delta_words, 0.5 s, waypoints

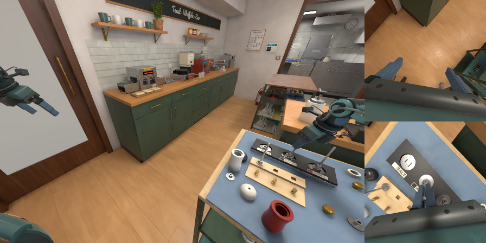R 498 356 398, -6 96 27, 95 -2 30, 5. L -590 227 464, 8 92 38, 98 -1 -18, 110. Base. Camera 1311, 0 51 86, 100 0 0

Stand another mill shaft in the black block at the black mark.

R down 4 away 6 tipnear 5 close 5 L right 0 B500500500
